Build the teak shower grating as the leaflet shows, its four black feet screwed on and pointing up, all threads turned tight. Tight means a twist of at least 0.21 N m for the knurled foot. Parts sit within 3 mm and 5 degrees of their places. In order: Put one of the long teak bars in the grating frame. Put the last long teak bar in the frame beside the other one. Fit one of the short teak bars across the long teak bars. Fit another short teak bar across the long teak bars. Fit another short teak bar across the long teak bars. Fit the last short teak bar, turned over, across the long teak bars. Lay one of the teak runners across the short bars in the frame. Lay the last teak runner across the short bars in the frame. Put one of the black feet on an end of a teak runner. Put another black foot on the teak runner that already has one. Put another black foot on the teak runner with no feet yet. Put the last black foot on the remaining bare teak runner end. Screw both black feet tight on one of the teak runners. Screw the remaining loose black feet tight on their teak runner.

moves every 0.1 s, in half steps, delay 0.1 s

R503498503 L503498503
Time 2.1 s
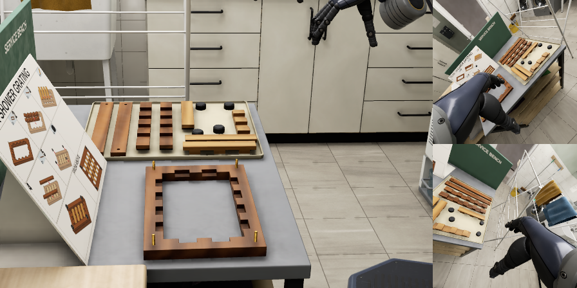C524 R539587692500600500402500520096t515488623i521606624m504606625r487607622l472604602e619589679 L568589595500600500598500480096t515512623i521394624m504394625r487393622l472396602e632601568

B501502501
L503498501 B504507504
B508514508
B511521513
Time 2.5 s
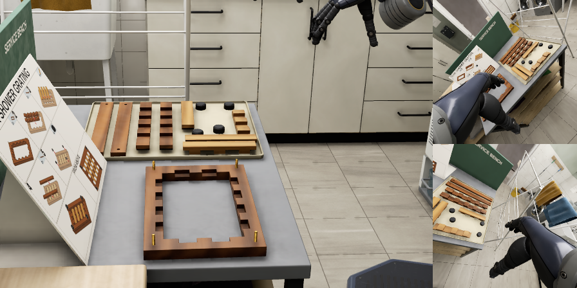C524 R537586689500600499402500519096t515488623i521606624m504606625r487607622l472604602e617589676 L568588592500600500598500482096t515512623i521394624m504394625r487393622l472396602e631601565

B514528517
B518535520
B521540523
B523545526
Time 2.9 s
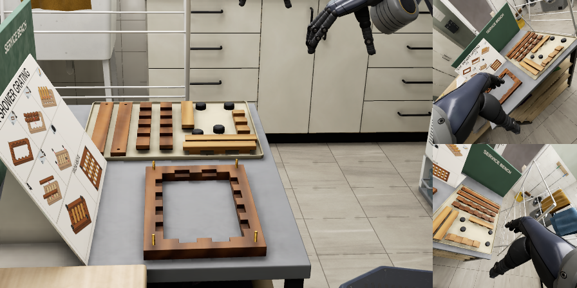C524 R526587667500600500401500513096t515488623i521606624m504606625r487607622l472604602e607589660 L563589572500600500599500488096t515512623i521394624m504394625r487393622l472396602e628601550

B525549529
B527553531
B528556533
B529559534
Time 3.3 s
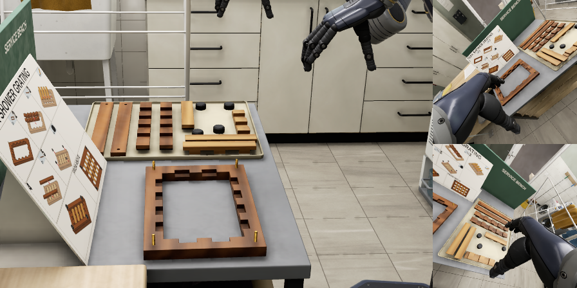C524 R513587633500600500400500503096t515488623i521606624m504606625r487607622l472604602e594589634 L558589542500600500600500497096t515512623i521394624m504394625r487393622l472396602e625601526

B530560535
B530560535
B529559535
B529557534
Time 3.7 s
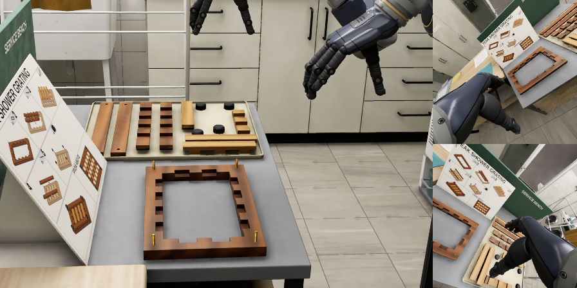C524 R502587592501600500400501493096t515488623i521606624m504606625r487607622l472604602e583589602 L556589507500600500600500508096t515512623i521394624m504394625r487393622l472396602e625601499

R504498505 B528555533
B526552531
B524548528
B523544525
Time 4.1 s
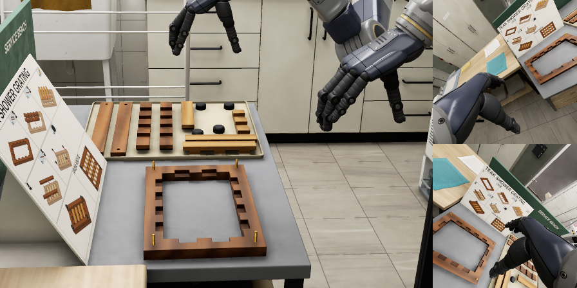C524 R495587556501600500401501483096t515488623i521606624m504606625r487607622l472604602e575589574 L558589476500600500599500517096t515512623i521394624m504394625r487393622l472396602e627601475

B520539523
B517533520
B513526516
B510519511
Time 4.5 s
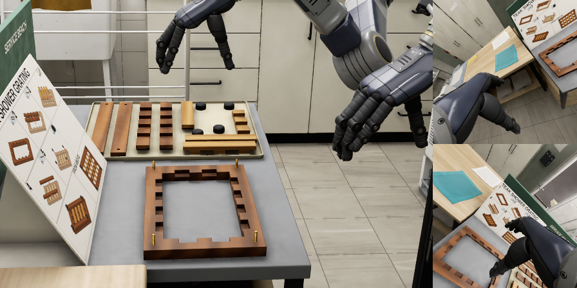C524 R493587532501600500403501477096t515488623i521606624m504606625r487607622l472604602e571589555 L560589456500600500597500523096t515512623i521394624m504394625r487393622l472396602e629601459

B507512507
B503506503
hold
hold
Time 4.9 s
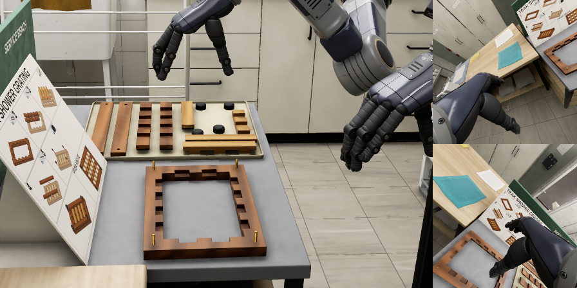C524 R493587527501600500403501476096t515488623i521606624m504606625r487607622l472604602e571589550 L561589452500600500597500524096t515512623i521394624m504394625r487393622l472396602e630601456

hold
hold
hold
hold
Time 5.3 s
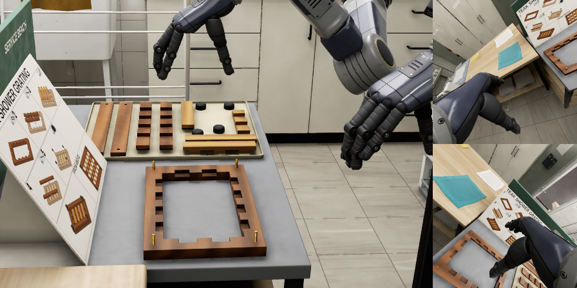C524 R493587527500600500403500476096t515488623i521606624m504606625r487607622l472604602e571589550 L561589452500600500597500525096t515512623i521394624m504394625r487393622l472396602e630601456

hold
hold
hold
R498498505
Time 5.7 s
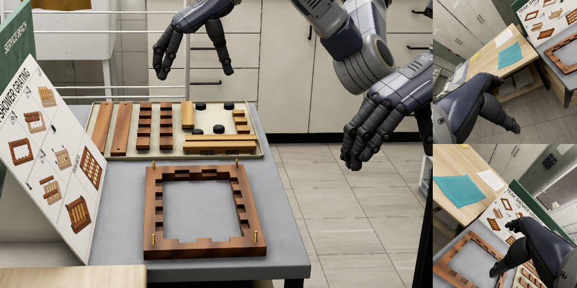C524 R493587527500600500403500476096t515488623i521606624m504606625r487607622l472604602e571589550 L561589452500600500597500524096t515512623i521394624m504394625r487393622l472396602e630601456

R491498510499502503500
R484496520e481508506
R477496527500504504500e470514511
R467496536500506506500e463520516
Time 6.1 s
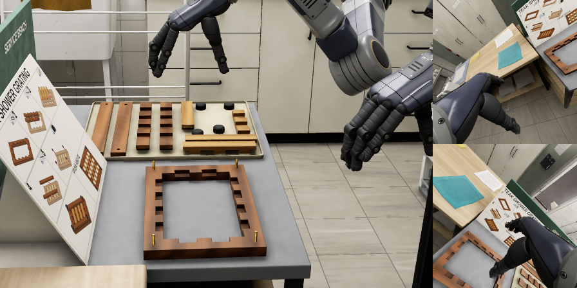C524 R489586531498600500403498478096t515488623i521606624m504606625r487607622l472604602e567590552 L561589452500600500597500524096t515512623i521394624m504394625r487393622l472396602e630601456

R462494544499506509500e458520518
R458492550499506509500e453520522
R457494557499506509500e447524529
R455494563502506510500e442530538
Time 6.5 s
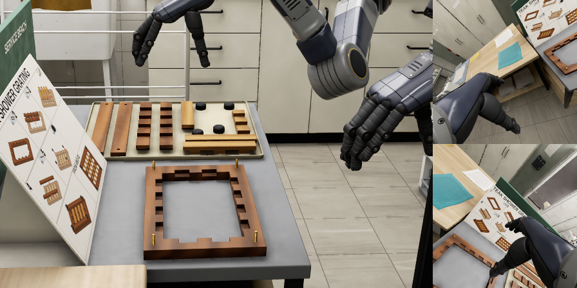C524 R480585541492600500402492482096t515488623i521606624m504606625r487607622l472604602e557595557 L561589452500600500597500524096t515512623i521394624m504394625r487393622l472396602e630601456

R455498569503506512500e439534545
R456500575505504511500e440536554
R459502578507504510500e441536560
R463506581508502509500e442536568
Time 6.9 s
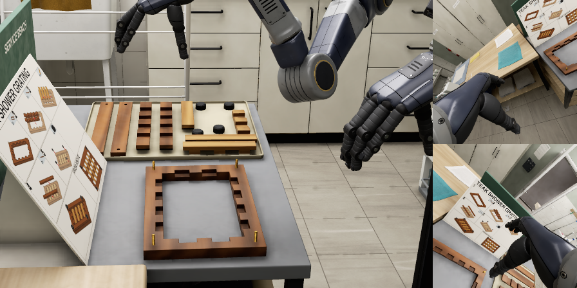C524 R469585556483599504402484485096t515488623i521606624m504606625r487607622l472604602e544603568 L561589452500600500597500524096t515512623i521394624m504394625r487393622l472396602e630601456

R468514583510500509500e448538576
R475520584511500506500e455538584
R482526586512498503500e461538588
R488534585513496501500e468538594
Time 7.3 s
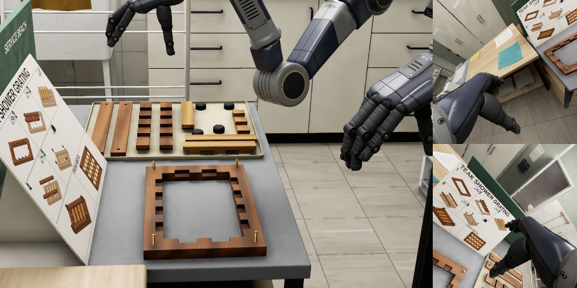C524 R463589575479597513403481483096t515488623i521606624m504606625r487607622l472604602e533611586 L561589452500600500597500524096t515512623i521394624m504394625r487393622l472396602e630601456

R496540582513494499500e478538596
R502544577512492497500e489534596
R506544571511492495500e497530595
R509542563508492494500e502524592
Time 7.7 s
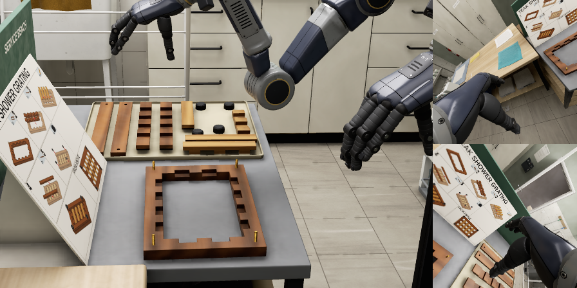C524 R463599592479595521404485476096t515488623i521606624m504606625r487607622l472604602e531620608 L561589452500600500597500524096t515512623i521394624m504394625r487393622l472396602e630601456

R512536554505494496500e505518589
R510528544501494497500e506512586
R508522534497494499500e506504582
R505520528493496499500e509500579
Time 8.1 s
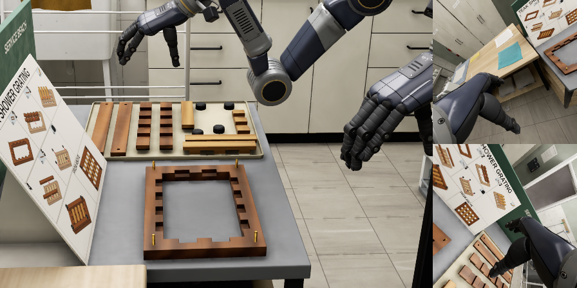C524 R465606601480595522405487471096t515488623i521606624m504606625r487607622l472604602e532623627 L561589452500600500597500524096t515512623i521394624m504394625r487393622l472396602e630601456

R506518524490498498500e510496576
R509520522490498498500e514494574
R514524518490500496500e519494570
R518528516489500494500e520492563
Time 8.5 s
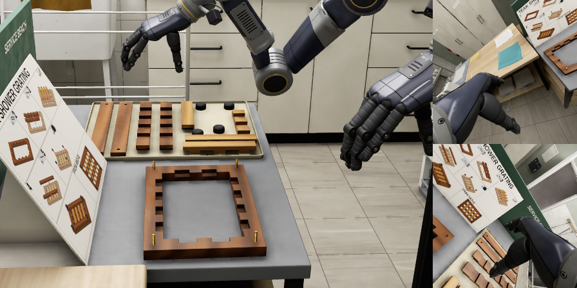C524 R467611605482597515405487471096t515488623i521606624m504606625r487607622l472604602e536621643 L561589452500600500597500524096t515512623i521394624m504394625r487393622l472396602e630601456

R520530517490500491500e522492558
R522532517489502489500e524492553
R523532514489502489500e524492546
R523532514491502489500e523494540
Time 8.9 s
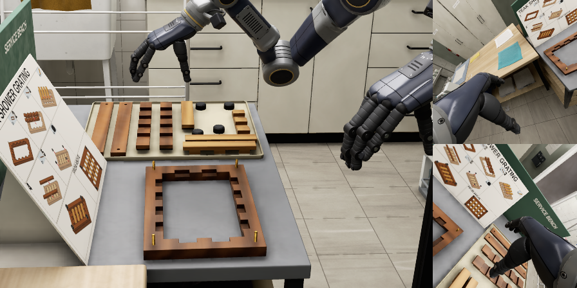C524 R471618608489599508404492473096t515488623i521606624m504606625r487607622l472604602e541620655 L561589452500600500597500524096t515512623i521394624m504394625r487393622l472396602e630601456

R523528512491502489500e523494534
R522524510492502491500e521494528
R519520509492502492500e518496523
R517516508494504492500e512496519
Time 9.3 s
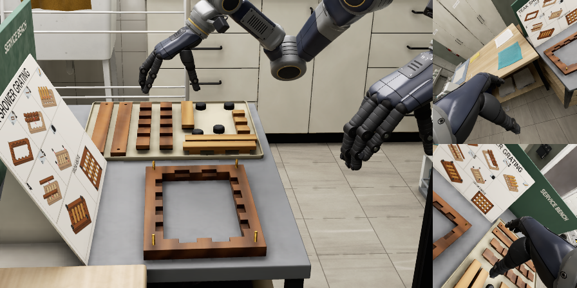C524 R476624610497600502403497475096t515488623i521606624m504606625r487607622l472604602e546619661 L561589452500600500597500524096t515512623i521394624m504394625r487393622l472396602e630601456

R513512505e507496512
R508506503498500496500e505498507
Re501498502
hold
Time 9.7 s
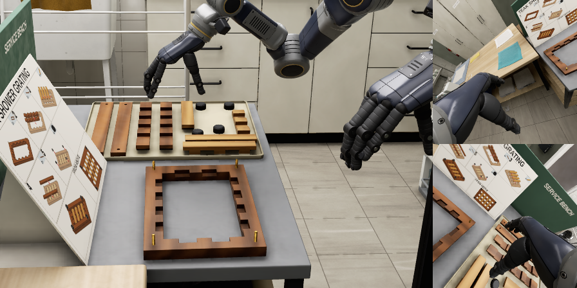C524 R478626610500600500403500475096t515488623i521606624m504606625r487607622l472604602e548619663 L561589452500600500597500524096t515512623i521394624m504394625r487393622l472396602e630601456

hold
R503500501
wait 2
Ri501500500r500495501
Rm501500500r500472499l501485506
Ri502500500m502500500r501440477l505454502
Rr502443452l507438477
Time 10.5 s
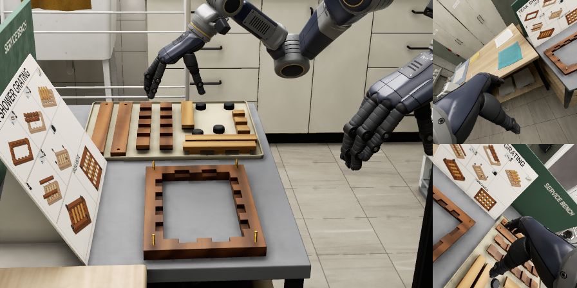C524 R478626610500600500403500475096t515488623i522605624m505606625r487586622l473594607e548619663 L561589452500600500597500524096t515512623i521394624m504394625r487393622l472396602e630601456

Rr505469449l506455454
Rr502494470l504484459
Rr500500493
Rr500500498l501500497
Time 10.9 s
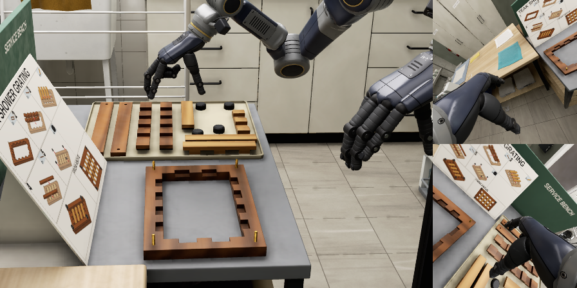C524 R478626610500600500403500475096t515488623i523606624m506606625r490540568l478538563e548619663 L561589452500600500597500524096t515512623i521394624m504394625r487393622l472396602e630601456

R502500504t500506501i500490501m500493500r500500498l501500498 L501502502t500494501i500506501m500507500r500507500l500505503
R499502509500502500500t500512501i500485501m500488500 L496506506t500489501i500512501m500512500r500512500l500509505e505500502
R498508516t500512501i501487500m500488500 L491514510t500488501i500514501m500512500r500512500l501509504e510500504
R495514524498502501500t500513500i501489500m500488500r500500499 L485524515t500488500i500511500m500512500r500512500l501510504e513502505
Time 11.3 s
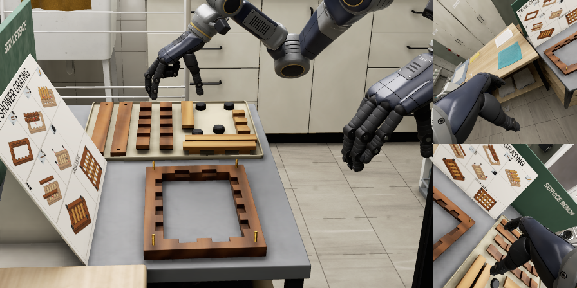C524 R477626611500600500403500476083t515497624i523593625m506597625r490540567l479539560e549619663 L560590453500600500597500524085t515503624i521404626m504403625r488403622l472402606e631601456

R494516531498504501500t500512500i500488500m500488500 L478532520t500488500i500511500m500512500r500512500l500508503e516504506
R493518535500504500500t500513500i500488500m500488500 L475536524t500488500i500511500m500512500r500512500l500513502e512506508
R494520537500504500500t500512500i500494500m500488500 L475538524t500488500i500511500m500512500r500512500l500513501
R493520535500504500500t500504500i500495500m501495500 L475538524t500498500i500501500m500501500r500506500l500506499
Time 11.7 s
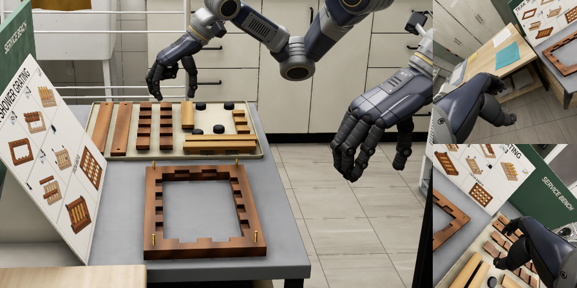C524 R476630618500600500402500479053t515512624i524578625m506582625r490540566l479539560e554621664 L555598457501600500597499524055t515489624i521419626m504418625r488418622l473417610e633603458

R493518535501506502500t500503500m501495500 L475538524t501486498i500507499m500503499r500505500l500503499
R493520535t500503500m500497500 L473538524t500497500i500504500m500504500
R491520536500504500500t500506499i500497499m500496499l500500499 L475538524t500498500
R492518538500504500500t500501500i500499500m500499500 L474538522t500489498i500507499m500504499
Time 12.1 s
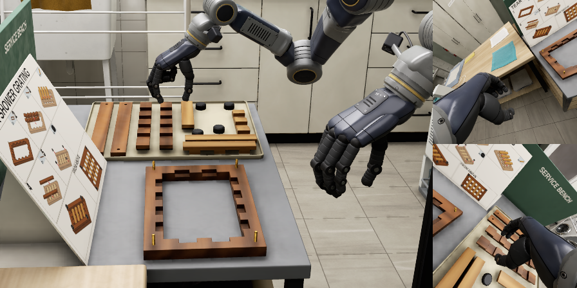C524 R474635625500600500402500482042t515518624i524575625m506575625r490540566l479539560e558623664 L549606462500600500597500524040t516480624i521425625m504424625r488424622l473422609e631608460

R493518535500504500500t500501500 L474538522t500501500i500499500m500501500
R493520535500504500500t500499500e513500505 L475538524i500498500e482528514
R493520535500506500500i500501500 L475538524
R493518535 L474538522
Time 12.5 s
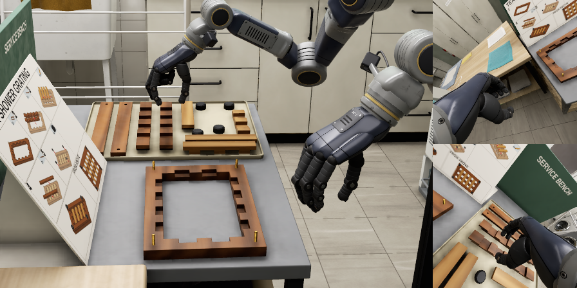C524 R472639633500600500401500485040t515519624i524574625m507575625r490540566l479539559e561624665 L543615467500600500597500524039t515480624i521426625m504425625r488425622l473422609e627613463

R493518535500504500500 L474538522
R493520535500504500500 L474538522
R493520535501506502500 L474536522
R492520534 L476536521
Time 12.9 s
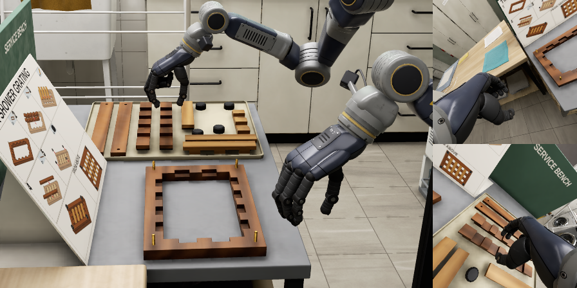C524 R470644641500600500401500488041t515519624i524575625m507575625r490540566l479539559e563625665 L537624471500600500597500524041t515481624i521425625m504425625r488425622l473422609e624618466

R494524531500504500500 L480532519
R496528526 L487522514
R497528519 L492512508
R500522511 L499504503
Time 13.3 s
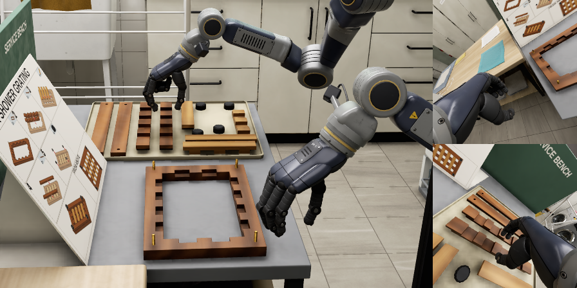C524 R468649647500600500400500491041t515519624i524575625m507575625r490540566l479539559e565626664 L533630475500600500597500524041t515481624i521425625m504425625r488425622l473422609e623620468

R500514506e505500502
R502506504
hold
hold
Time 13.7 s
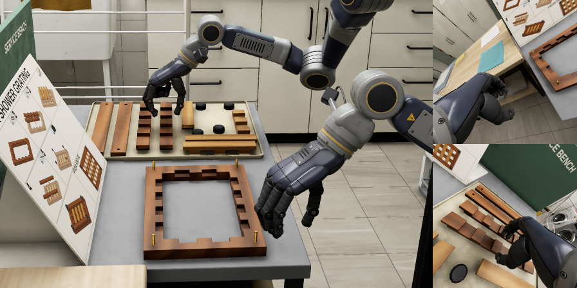C524 R468652648500600500400500491041t515519624i524575625m507575625r490540566l479539559e566626664 L532630475500600500597500524041t515481624i521425625m504425625r488425622l473422609e623620468

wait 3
R504498498 L504498500
hold
R503498501
hold
hold
R502504499
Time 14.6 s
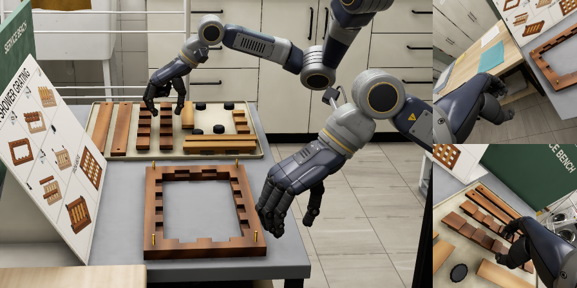C524 R468652648500600500400500491041t515519624i524575625m507575625r490540566l479539559e566627664 L533630475500600500597500524041t515481624i521425625m504425625r488425622l473422609e623620468

R502510499
R502520499
R501524502
R501524502
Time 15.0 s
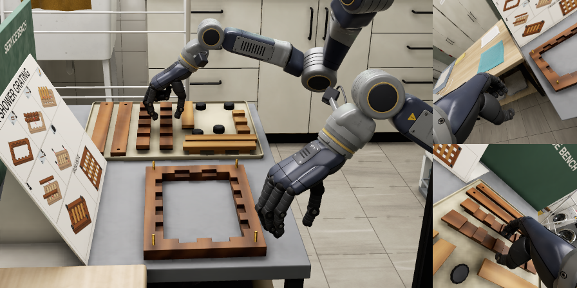C524 R468656648500600500400500491041t515519624i524575625m507575625r490540566l479539559e567628663 L533630475500600500597500524041t515481624i521425625m504425625r488425622l473422609e623620468

R502522499
R502516499
R503508501
hold
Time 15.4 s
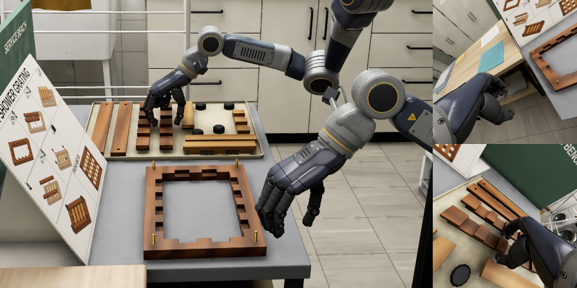C524 R468659648500600500400500491041t515519624i524575625m507574625r490540566l479539559e568629661 L533630475500600500597500524041t515481624i521425625m504425625r488425622l473422609e623620468

R502504499
Rt500504500i500496500m500496500
Ri500495500m500495500
Rt500504500i500495500
Rt500503500i500495500m500495500
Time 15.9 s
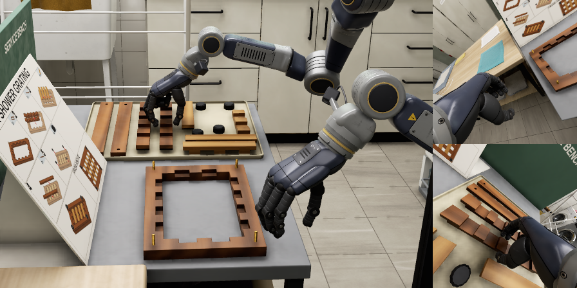C524 R468659648499600500400499491034t515522624i524571625m507571625r490540566l479539559e568629661 L533630475500600500597500524041t515481624i521425625m504425625r488425622l473422609e623620468

Rt500503500i500495500m500496500
Rt500503500i500495500m500499500
Rt500501500i500499500
Rt500506499i499498499m500498499r500501498l500501499
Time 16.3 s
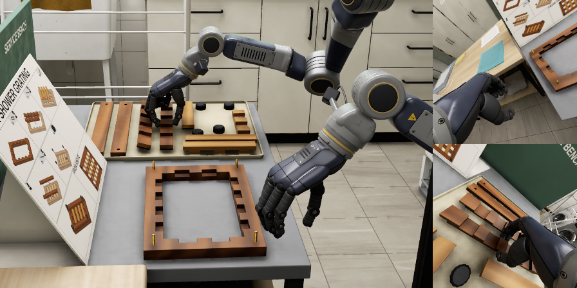C524 R468659648499600500400499491029t515523624i524567626m507568625r490540566l479539559e568629661 L533630475500600500597500524041t515481624i521425625m504425625r488425622l473422609e623620468

R502502499t500507499r500500497l501500497
R502496499t500508498i500496499m500497499r500500497l501500497
R503488501t501507499r500500497
R503468501r500500497l500500498
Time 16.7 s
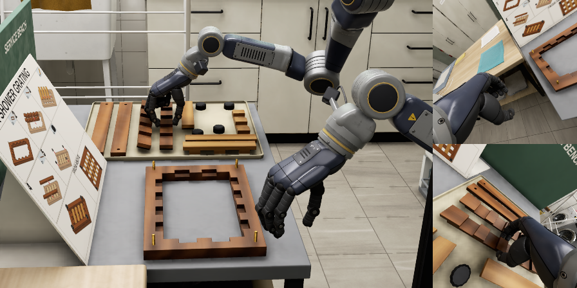C524 R468659648500600500400500491028t515524624i524567625m507568625r490540563l479539556e568629662 L533630475500600500597500524041t515481624i521425625m504425625r488425622l473422609e623620468

R502452499i499496499r500500497l500500498
R502448499r500500497l500500498e485480521
R503454501
R503472501r499501498l500501499
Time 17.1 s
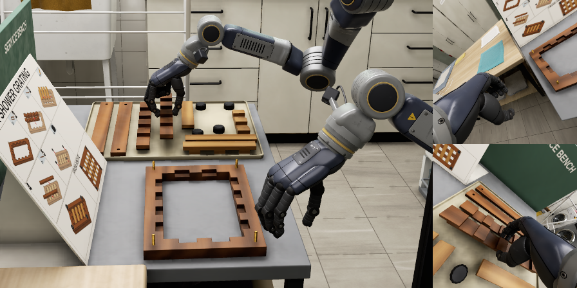C524 R468650648500600500400500491028t515524624i524567625m507567625r491540559l479539554e565625665 L533630475500600500597500524041t515481624i521425625m504425625r488425622l473422609e623620468

hold
R502498499
Rr500502499l500501499
R503498497
R505498485
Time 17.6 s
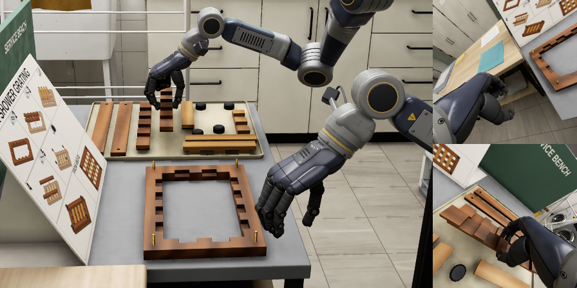C524 R468648648500600500400500491028t515524624i524567625m507567625r490542558l478541553e565625666 L533630475500600500597500524041t515481624i521425625m504425625r488425622l473422609e623620468

R509498464
R513498434
R518498408
R520498394e485512474
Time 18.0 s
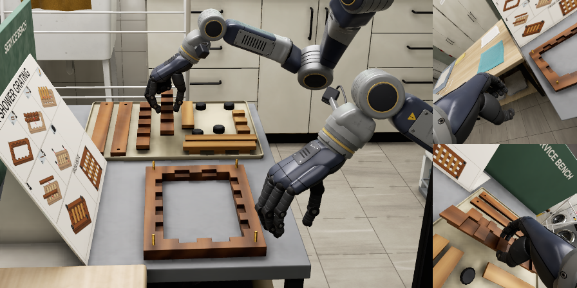C524 R470648638500600500400500491028t515524624i524567625m507567625r490542557l478541552e563628661 L533630475500600500597500524041t515481624i521425625m504425625r488425622l473422609e623620468

R522498388e479508476
R522498388e471508473
R522500388500498500500e465506469
R522500388e460502467
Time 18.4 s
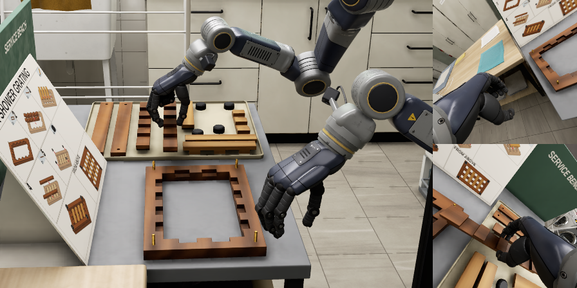C524 R474648613500600500400500491028t515524624i524567625m507567625r490542557l478541552e558629655 L533630475500600500597500524041t515481624i521425625m504425625r488425622l473422609e623620468

R522498388e455496465
R522498388e451494460
R522498388e446490454
R522498388e443488448
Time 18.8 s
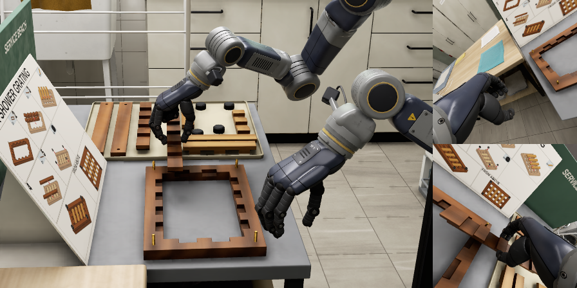C524 R478648588500600500400500490028t515524624i524567625m507567625r490542557l478541552e547628646 L533630475500600500597500524041t515481624i521425625m504425625r488425622l473422609e623620468

R522498388e443484442
R522500388500498500500e447480436
R521498391e451478430
R521502396e459478428
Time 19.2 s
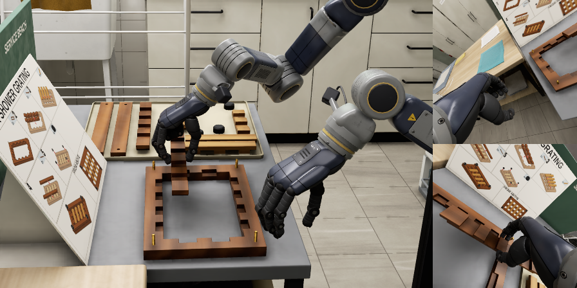C524 R483648563500600501401500490028t515524624i524567625m507567625r490542557l478541552e535624632 L533630475500600500597500524041t515481624i521425625m504425625r488425622l473422609e623620468

R521506406e469480431
R516516430
R510524457
R504522479
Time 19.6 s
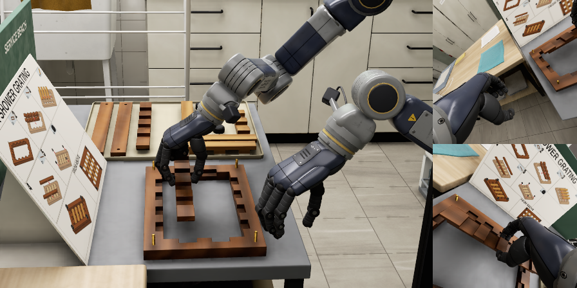C524 R486651545500600501401500490028t515524624i524567625m507567625r490542557l478541552e531621621 L533630475500600500597500524041t515481624i521425625m504425625r488425622l473422609e623620468

R503516492
R504508498
R503502503
hold
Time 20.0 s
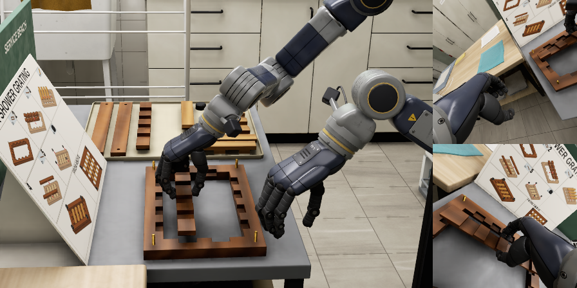C524 R486654542500600501401500490028t515524624i524567625m507567625r490542557l478541552e532622620 L533630475500600500597500524041t515481624i521425625m504425625r488425622l473422609e623620468

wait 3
R502498504
R500498504
hold
hold
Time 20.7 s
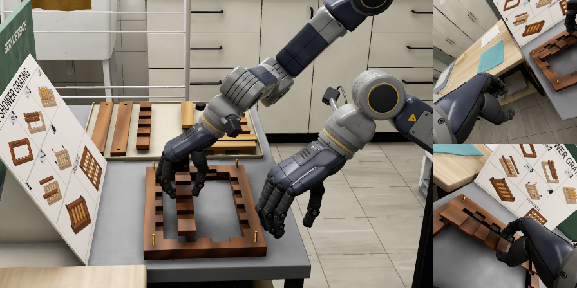C524 R486654543500600501401500490028t515524624i524567625m507567625r490542557l478541552e532622620 L533630475500600500597500524041t515481624i521425625m504425625r488425622l473422609e623620468

hold
R503502503
R504506505
R503508503
R502510504
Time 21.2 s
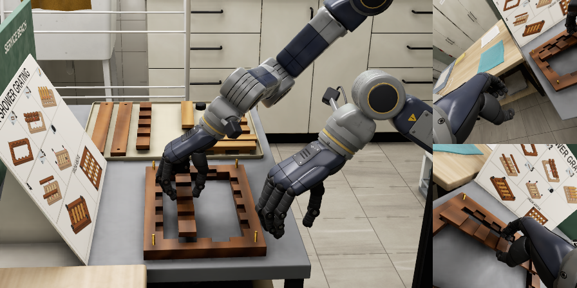C524 R487655543500600501401500490028t515524624i524567625m507567625r490542557l478541552e532623620 L533630475500600500597500524041t515481624i521425625m504425625r488425622l473422609e623620468

R501512502
R501512502
R501508502
R501506502
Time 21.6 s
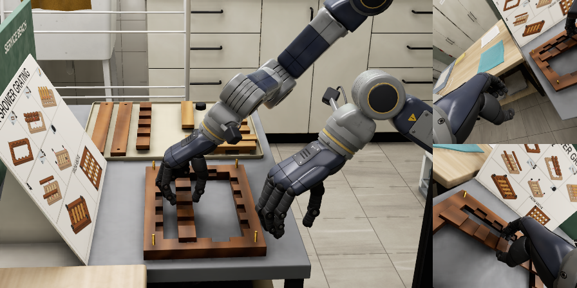C524 R486658543500600501401500490028t515524624i524567625m507567625r490542557l478541552e533624621 L533630475500600500597500524041t515481624i521425625m504425625r488425622l473422609e623620468

hold
R503500503t500508498m499498500
R505500502
hold
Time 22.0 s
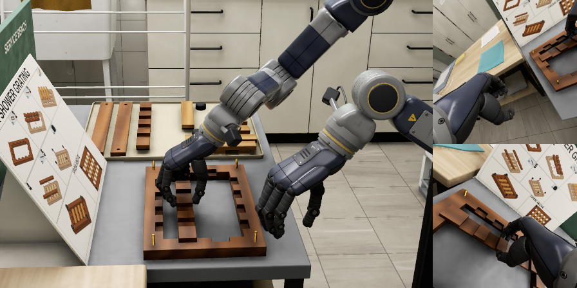C524 R487659543500600500401500490028t515524624i524567625m506568625r490542557l478541552e534624621 L533630475500600500597500524041t515481624i521425625m504425625r488425622l473422609e623620468

R502500504
hold
R499500503
R501502502
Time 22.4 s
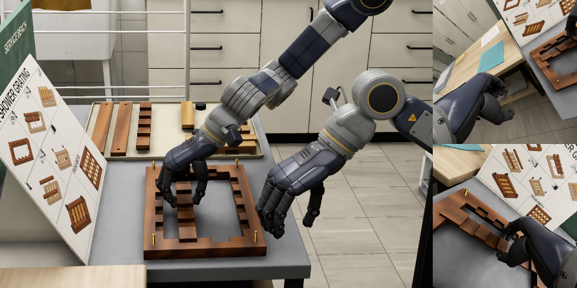C524 R487659543500600501401500490028t515524624i524567625m506568625r490542557l478541552e534624621 L533630475500600500597500524041t515481624i521425625m504425625r488425622l473422609e623620468

hold
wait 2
R501500502
R501504502t500505499i500497499
R502504504t500502500i500499500m500499500
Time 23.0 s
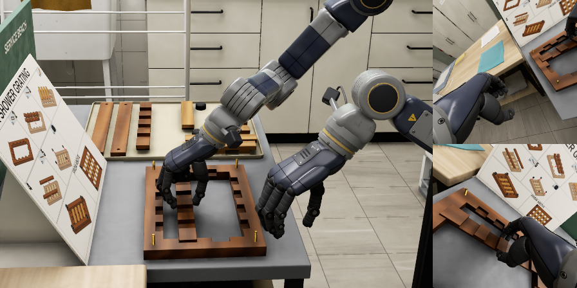C524 R487660543500600501401500490028t515524624i524567625m506568625r490542557l478541552e534624621 L533630475500600500597500524041t515481624i521425625m504425625r488425622l473422609e623620468

Rt500499500i500501500m500501500
Rt500498500i500502500m500503500
Rt500497500i500503500m500504500
Ri500503500
